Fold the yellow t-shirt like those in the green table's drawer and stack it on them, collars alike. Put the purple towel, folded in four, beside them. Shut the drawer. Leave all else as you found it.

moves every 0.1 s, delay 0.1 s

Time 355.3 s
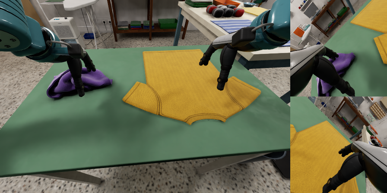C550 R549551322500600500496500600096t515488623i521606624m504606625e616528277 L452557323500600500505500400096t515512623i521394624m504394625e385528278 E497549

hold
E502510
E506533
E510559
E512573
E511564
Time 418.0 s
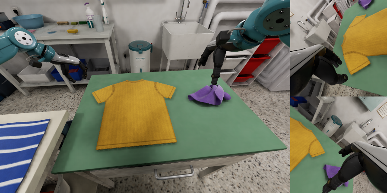C546 R555554338500600500502500600096t515488623i521606624m504606625e613536282 L418580366500600499428499430035t515478624i521429625m504428625e382538283 E500546

hold
hold
hold
E502503
E511517
E521532
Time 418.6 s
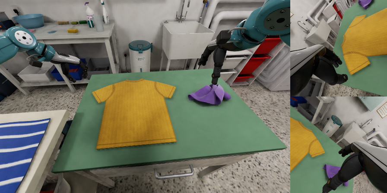C547 R556553338500600500503500600096t515488623i521606624m504606625e614536281 L420580368500600499427499431035t515478624i521429625m504428625e383538285 E501547

E524537
hold
hold
hold
hold
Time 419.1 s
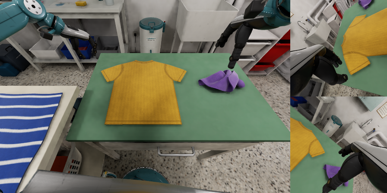C555 R565551335500600500511500599096t515488623i521606624m504606625e617534273 L431578375500600499422499438035t515478624i521429625m504428625e387536296 E506554

hold
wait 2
R490504497500496500500t500504501i500497501m500496500 L501502501t500501500i500499500m500499500
R479508494500492500500t500509501i500491501m500491500 L502503502500501500500
R469512491500488500500t500510501i500489501m500488500 L503505502
R464514489500485500500t500513500i500488500m500488500 L503506502500502500500
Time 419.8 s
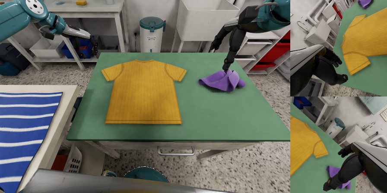C555 R557554332500600500501500600086t515496624i521597626m504598625e616535275 L432579376500600499421499438036t515479624i521428626m504427625e388536297 E506554

R461515488500484500500t500512500i500489500m500488500 L503506503
R461516488500484500500t500512500i500489500m500488500 L504505503500502500500
R461515489500484500500t500513500i500489500m500488500 L504506503
R461515489500484500500t500512500i500489500m500488500 L504506503501501500500
R461515488500484501500t500510500i500490500m500490500 L503506503501502500500
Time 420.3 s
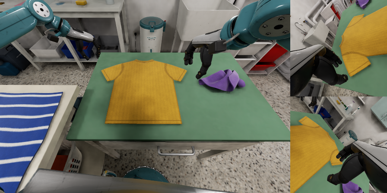C555 R535563326501600500471500596049t515515624i521579626m504579625e608539282 L434582378500600499420499441036t515479624i521428626m504427625e390538299 E506554

R461515488500484501500t500505499i500496499m500498499 L503506503
R461515489499484500500t500499500i500498500m500498500 L504506503500502500500
R461515489500484500500t500498500i500499500 L504506503
R461515489500484501500t501509499i500492499m500496500 L503506503500502500500
R461515488500484501500t500501500i500498500m500498500 L504506503
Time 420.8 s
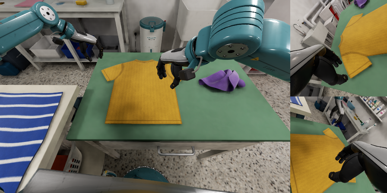C555 R514571320500600500443500582037t515520624i521572625m504573625e597544290 L436586379500600500417500444036t515479624i521428626m504427625e393540301 E506554

R461515488500484500500t500505500i500497500m500498500 L504506502500501500500
R461515488500484500500t499498500i500503500m500501500 L503506502500502500500
R461516489500485500500i500502500m500501500 L502506503
R461516489500485501500t500498500 L503506503500502500500
R462516489500484501500 L503506502
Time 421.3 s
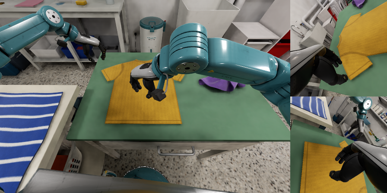C555 R492579314500600500422500562036t515522624i521572625m504573625e582549297 L437589381500600500416500446036t515479624i521428626m504427625e396541302 E506554

R463516489500484501500 L503507502501501500500
R465519489500484500500 L503509503501501500500
R467523490500485500500 L504512503500501500500
R469527491500487501500 L505517504500501500500
R471530492500487501500 L505522504
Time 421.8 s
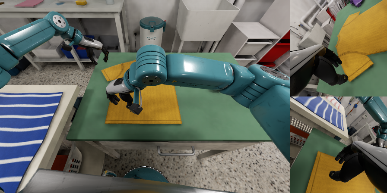C555 R474591309501600500407501538036t515521624i521572625m504573625e568555299 L439595382500600500415500448036t515479624i521428626m504427625e398544304 E506554

R474532492500487501500 L505524504
R476533492500488501500 L504524504
R482526494501491500500 L504518503
R488517497501494500500 L502512501
R494508499 L501505500
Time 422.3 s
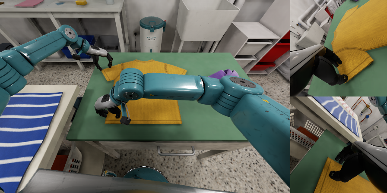C555 R462605306501600500402500519036t515521624i521572625m504573625e558561298 L442606384500600500415500448036t515479624i521428626m504427625e403550305 E506554

L500502500
Re501497501
hold
hold
hold
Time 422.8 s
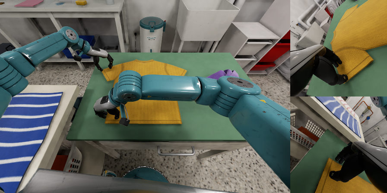C555 R462606306500600500402500519036t515521624i521572625m504573625e558561298 L442606384500600500415500448036t515479624i521428626m504427625e403550305 E506554

R500499500 L500499500
Re500503503 Le495499501
R500499499e500506506 L500499500e492502502
Re500509508 L500499501e491507502
Re499509509 Le490509501
Re499511510 Le490510502
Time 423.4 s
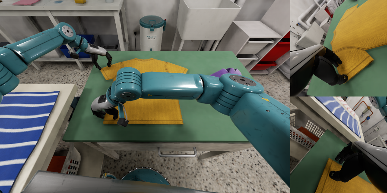C555 R462600303500600500402500519036t515521624i521572625m504573625e557558298 L441600381500600500415500448036t515479624i521428626m504427625e399546303 E506554

Re499511510 Le490510502
Re498511509 L500500500e491511502
Re498510508 Le493510502
R500501500e498508507 L500500500e494509502
Re499507506 L500501500e496507502
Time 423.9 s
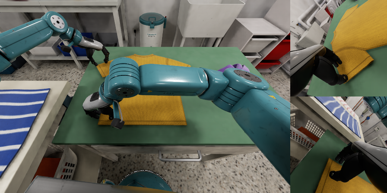C555 R461590298500600500402500519036t515521624i521572625m504573625e556554298 L441590376500600501415500448036t515479624i521428626m504427625e394541299 E506554

Le498505501
hold
hold
hold
hold
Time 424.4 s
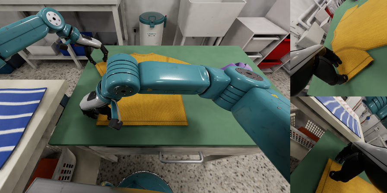C555 R461588297500600500402500519036t515521624i521572625m504573625e556553298 L441588375500600500415500448036t515479624i521428626m504427625e393541299 E506554

L500501500
hold
R500501500 L500502500
R500503500 L500503500
R500503500 L500503500
R500503500 L500503500
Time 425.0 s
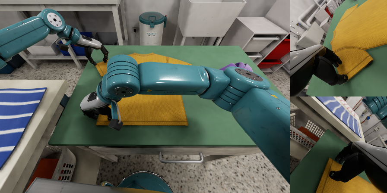C555 R461589297500600500402500519036t515521624i521572625m504573625e556554298 L441589375500600500415500448036t515479624i521428626m504427625e393541299 E506554

R500503500 L500503500
R500503500 L500503500
R500503500 L500503500
R500503500 L500503500
R500502500 L500503500
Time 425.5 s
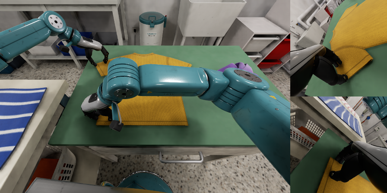C555 R461591297500600500402500519036t515521624i521572625m504573625e556554298 L441591375500600500415500448036t515479624i521428626m504427625e393542299 E506554

R500502500 L500503500
R500503500 L500502500
R500503500 L500502500
L500503500
hold
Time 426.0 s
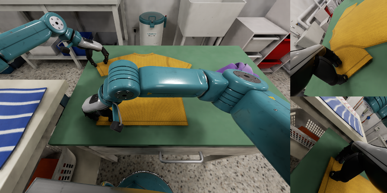C555 R461592297500600500402500519036t515522624i521572625m504573625e556555298 L441591375500600500415500448036t515479624i521428625m504427625e393543299 E506554

Li501500500
hold
Rt500500501
R500502500
hold
R500503501 L500503500
R500503501t500499500 Lt501500500
L500504500
Li500499500
Lm500500501
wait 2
R501503500t500505500i500496500m500495500 Lt500495500i500504500m500505500
R502503500 L501504501m500506500
R503503500t500505500i500496500m500495500 L502504501i500505500
R503503500t500506500i500496500m500495500 L502504502t500496500i500505500m500506500
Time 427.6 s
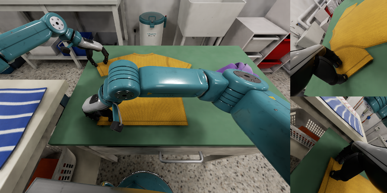C555 R461592297500600500402500519030t515524625i521569625m504569625e556555298 L441591376500600501415500448030t515476624i521431625m504432626e394543299 E506554

R503503500i500496500m500495500 L502504502t500496500i500504500m500505500
R503503501t501505500i500496500m500495500 L503504502t500496500i500505500m500505500
R503503501t501506500i500496500m500495500 Lt500495500i500505500m500506500
R503503500i500496500m500495500 L502504501t500495500i500504500m500505500
R503503500t500506500i500496500m500495500 L502504502t501495500i500505500m500506500
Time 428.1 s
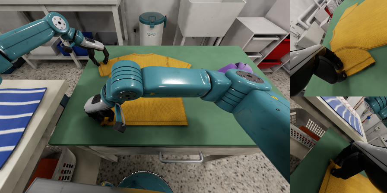C555 R463591297500600500402500519017t515530625i521563625m504561625e558555298 L442591377500600500415500448018t515472624i521439625m504440626e395543300 E506554

R503503500t500506500i500495500m500495500 L502504502t501495500i500505500m500506500
R503503500t500506500i500495500m500495500 L503504502t501495500i500505500m500506500
R503503501t500506500i500495500m500495500 L502504502t500494500i500505500m500506500
R502503501t500507499i500495500m500494500 L501504502t500494500i500505500m500506500
R501504501t500507499i500495500m500494499 L501504501t500493500i500505500m500506500
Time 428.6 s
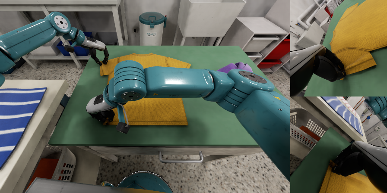C555 R464591296500600500402500519003t515537625i521556626m504555626e559555298 L444591377500600500415500448005t515467625i521446626m504448626e396543301 E506554

Rt500508499i500494499m500493499 Lt500498499i500506499m500504499
R501503501t500503499i500493499m500498499 Lt500496499m500502499
Ri500493499 Lt501484495i499508497m500506497
Rt501515495i499491497m501494497 Lt503473490i498513494m501509495
Rt503526490i498486493m501490495 Lt504466486i497518491m501511494
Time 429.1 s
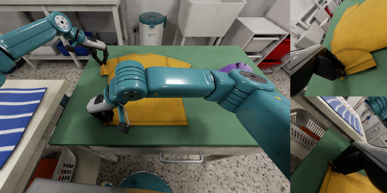C555 R464591296500600500402500519000t515537625i522552626m504553626e560555298 L444591378500600500415500448000t515465625i521450625m504453626e397543301 E506554

Rt504534485i497481490m501487494
Ri498480490
Lt503467485i497518491
hold
hold
R501502500499500501500 L502498500
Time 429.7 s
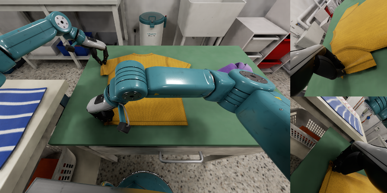C555 R465591296500600500402500519000t515539625i521553626m506552626e560555298 L444591378500600500415500448000t516464625i521450625m506453626e397543301 E506554

R502500501499500502500 L506492500500501500500
R504497501500500503500 L509484501500502500500
R505494500500500503500 L511478500
R505493500500500503500 L514477500499501500500
R505494500500500504500 L517480500499502500500
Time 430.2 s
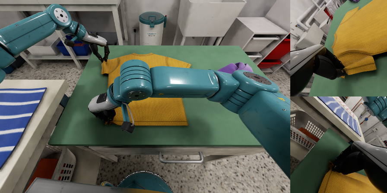C555 R466589296496600500402496519000t515539625i521553626m506552627e564556297 L448584377500600500414500450000t516464625i521450625m506453626e399539303 E506554

R506495500500500505500 L519482500500503501500
R506496500500500506500 L520484500500503502500
R506497500500500506500 L521486500500503502500
R507497500500500506500e516501498 L523488500500503503500
R507497500499500506500e517497499 L523487499500503503500
